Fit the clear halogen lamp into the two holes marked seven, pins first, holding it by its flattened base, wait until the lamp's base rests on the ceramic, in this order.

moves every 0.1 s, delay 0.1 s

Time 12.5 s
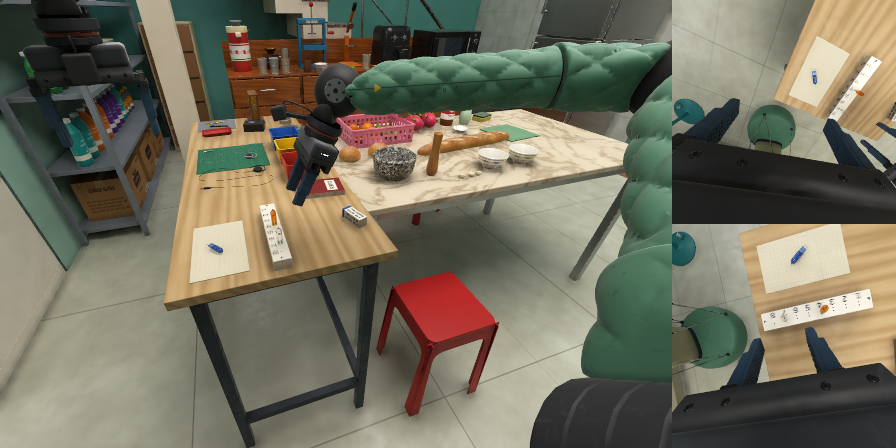C535 R480581389458590486469500595054e626522368 L412545373500600500588500548110e341507270

hold
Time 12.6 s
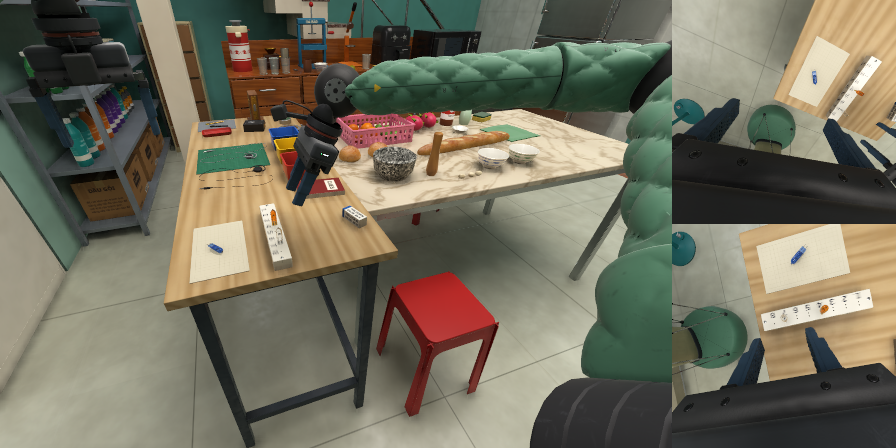C535 R480581389458590486469500595054e626522368 L412545373500600500588500548110e341507270

done
